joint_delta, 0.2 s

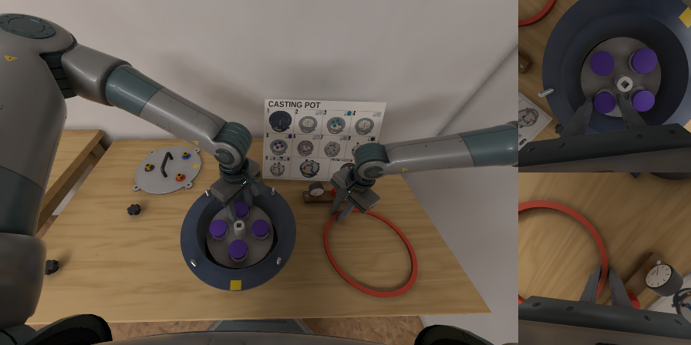R joints 98 50 -123 127 -103 66 -44, 460 -263 15, 0 0 -100, 85 53 0, 23. L joints 105 22 -115 130 -92 66 -23, 423 64 93, 0 0 -100, -78 62 0, 58. Torso joints 643. Base. Camera 133 1 605, 65 2 -76, 2 -100 0

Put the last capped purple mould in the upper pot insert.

R499501500502495499503477 L500499499501497501504499 B500500500
